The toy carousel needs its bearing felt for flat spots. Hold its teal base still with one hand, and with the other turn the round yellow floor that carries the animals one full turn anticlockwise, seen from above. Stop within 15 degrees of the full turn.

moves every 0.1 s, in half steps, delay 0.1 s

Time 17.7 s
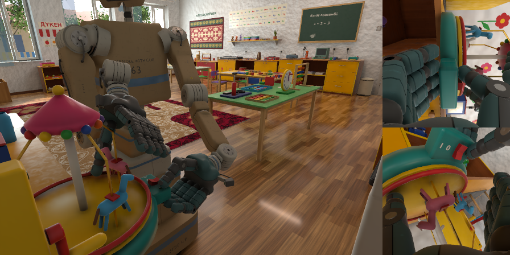C520 R455565381519572433588457479156t500404681i543593684m514593684r486593684l457593684e400578460 L483592381432501427499400499031t500534680i543477683m514477683r486477683l457477683e502549497

Rt500499499
hold
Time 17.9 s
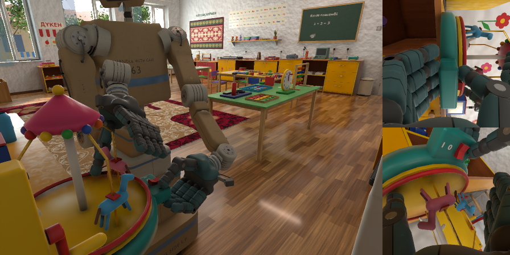C520 R455565381518572433588458478156t500404681i543593684m514593684r486593684l457593684e400578461 L483592381432501427499400499031t500534680i543477683m514477683r486477683l457477683e502549497

R501488504
R501474506502502498500
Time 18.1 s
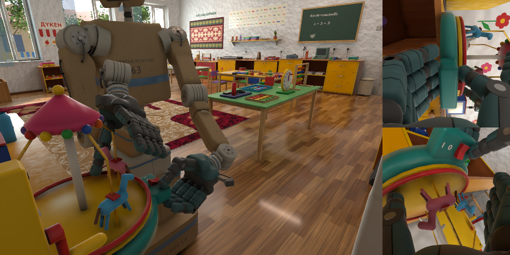C520 R455565381518572433588458478156t500404681i543593684m514593684r486593684l457593684e400578461 L483592381432501427499400499031t500534680i543477683m514477683r486477683l457477683e502549497

R515464511502500498500
R534462517501496496500
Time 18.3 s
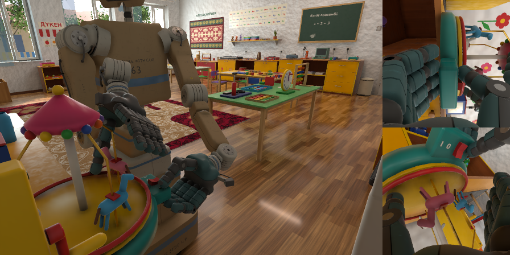C520 R455563381518572433587457477156t500404680i543593684m514593684r486593684l457593684e401578458 L483592381432501427499400499031t500534680i543477683m514477683r486477683l457477683e502549497

R556470514503494495500
R574484502507494496500
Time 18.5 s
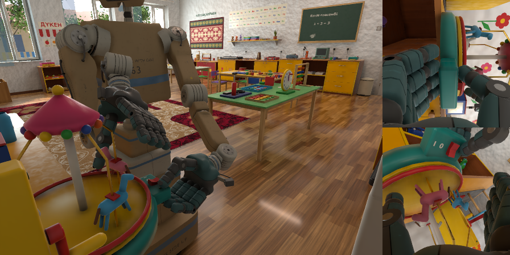C520 R459559383520572434587456478156t500403680i543593684m514593684r486593684l457593684e407577458 L483592381432501427499400499031t500534680i543477683m514477683r486477683l457477683e502549497

R582492490508492498500
R582496480506490501500
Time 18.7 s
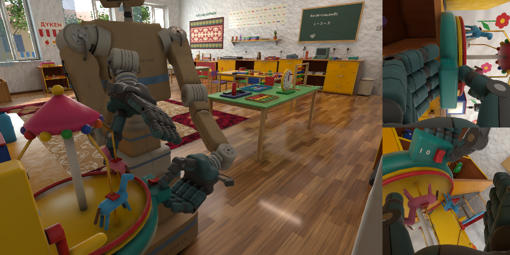C520 R467557383522574436587455479156t500403680i543593684m514593684r486593684l457593684e414575456 L483592381432501427499400499031t500534680i543477683m514477683r486477683l457477683e502549497

R579498470502490502500
R575498461498492502500
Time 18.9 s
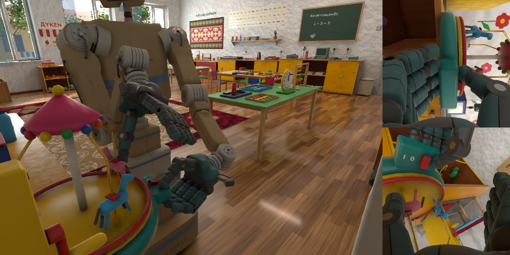C520 R476557380524576439588457481156t500403680i543593684m514593684r486593684l457593684e420572452 L483592381432501427499400499031t500534680i543477683m514477683r486477683l457477683e501549497

R569500452497492503500
R561500443495492505500
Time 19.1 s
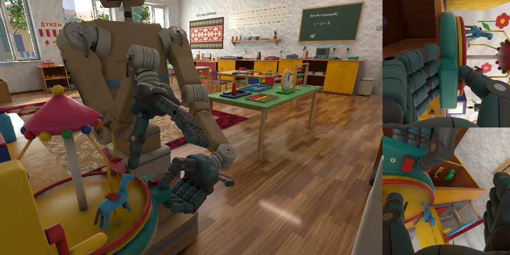C520 R484558376524576440589458483156t500403680i543593684m514593684r486593684l457593684e424569448 L483592381432501427499400499031t500534680i543477683m514477683r486477683l457477683e501550497

R551502435493494508500
R543502427492494508500
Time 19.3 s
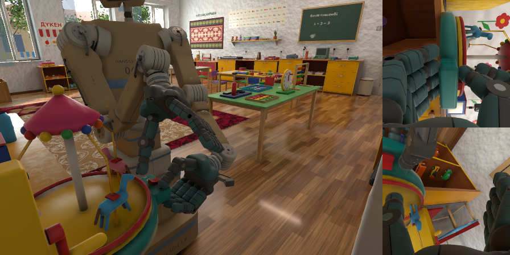C520 R492558369524576440591460486156t500403680i543593684m514593684r486593684l457593684e426565443 L483592381432501427499400499031t500534680i543477683m514477683r486477683l457477683e501550497

R527510428493496508500
R509524439493498506500
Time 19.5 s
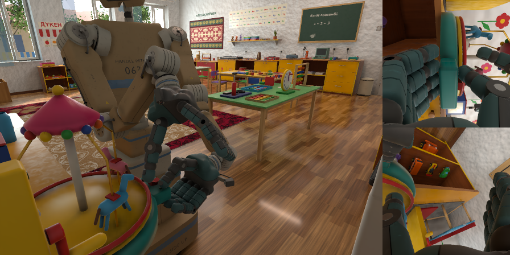C520 R497559361522576438592464488156t500403680i543593684m514593684r486593684l457593684e428561437 L483592381432501427499400499031t500534680i543477683m514477683r486477683l457477683e501550497

R499532459495498503500
R496532480
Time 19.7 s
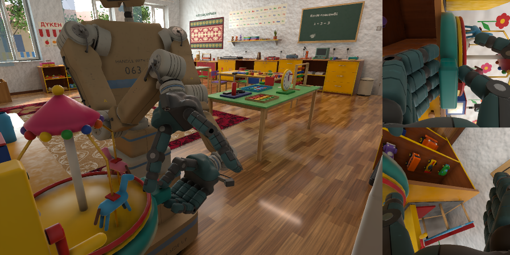C520 R498562354520575437593466489156t500403680i543593684m514593684r486593684l457593684e428559433 L483592381432501427499400499031t500534680i543477683m514477683r486477683l457477683e501550497

R495522503498500498500
R494508528499500496500
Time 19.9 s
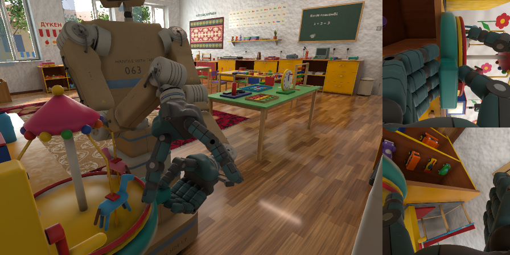C520 R498566351520575437594467490156t500403680i543593684m514593684r486593684l457593684e427560433 L483592381432501427499400499031t500534680i543477683m514477683r486477683l457477683e501550497

R486504550504500491500
R474502567506502489500
